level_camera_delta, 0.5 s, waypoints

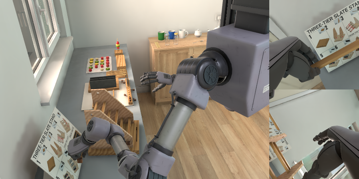R 38 728 1291, -84 51 19, -55 -75 -36, 96, tips 15 -12 123, 26 105 124, 5 106 125, -16 106 122, -40 102 103. L -283 801 835, -1 98 18, 100 2 -3, 8, tips 15 -37 124, 22 -59 125, 5 -59 125, -12 -43 56, -28 -40 51. Base. Camera 1083, -3 50 87, 100 6 0

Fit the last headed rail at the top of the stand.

R500500500t500500500i500500500r500500500 L502499553500502501492t504470486i498520491m500518490r500500500l500501500 B500500500
